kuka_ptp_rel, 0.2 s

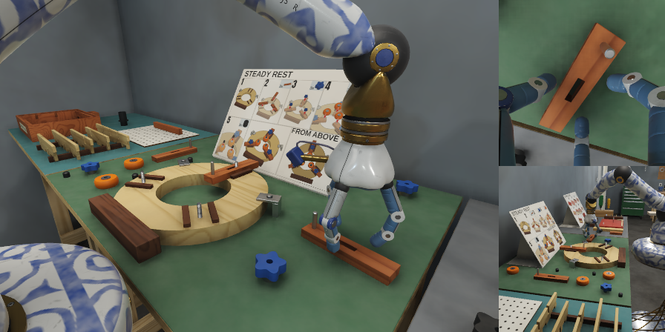R joints -24 50 -56 100 49 58 -48, 517 -126 33, -1 1 -100, 100 -7 -1, 62, tips 0 -39 147, 34 19 146, -34 20 147. Torso joints 535. Base. Camera 159 -274 279, 65 67 -35, 71 -70 -1

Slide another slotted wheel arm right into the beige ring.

PTP_REL {A1 0.38, A2 1.07, A3 0.85, A4 0.21, A5 1.11, A6 -1.05, A7 -0.58}
GRIP(61.8)
